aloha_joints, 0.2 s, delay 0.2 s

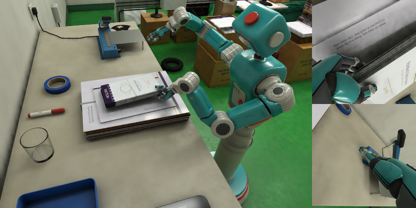R joints 156 86 -114 108 -109 91 -134, 347 -352 155, 8 -4 -100, 86 -50 9, 24, tips 45 58 57, 21 88 71, 3 95 73, -14 90 70, -31 75 62. L joints 64 -4 -27 95 39 -96 173, 442 -77 97, 55 -83 -12, 6 -11 99, 17, tips 8 -18 81, 15 -45 83, 3 -46 83, -8 -45 80, -18 -40 72. Torso joints 190. Camera 654 556 625, -24 -70 -67, -96 29 4
[1.111, -0.076, -0.478, 1.654, 0.679, -1.668, 3.019, 0.27, 0.008, -0.018, 0.081, 0.015, -0.045, 0.083, 0.003, -0.046, 0.083, -0.008, -0.045, 0.080, -0.018, -0.040, 0.072, 2.724, 1.497, -1.987, 1.893, -1.896, 1.590, -2.330, 0.37, 0.045, 0.058, 0.057, 0.021, 0.088, 0.071, 0.003, 0.095, 0.073, -0.014, 0.090, 0.070, -0.031, 0.075, 0.062, 0.190]

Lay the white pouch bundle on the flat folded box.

[1.112, -0.076, -0.478, 1.652, 0.680, -1.668, 3.019, 0.04, 0.013, -0.039, 0.073, 0.014, -0.033, 0.080, 0.003, -0.040, 0.081, -0.007, -0.038, 0.078, -0.018, -0.040, 0.072, 2.726, 1.494, -1.984, 1.896, -1.894, 1.595, -2.327, 0.38, 0.046, 0.058, 0.057, 0.022, 0.090, 0.069, 0.003, 0.095, 0.074, -0.014, 0.090, 0.071, -0.031, 0.076, 0.061, 0.190]
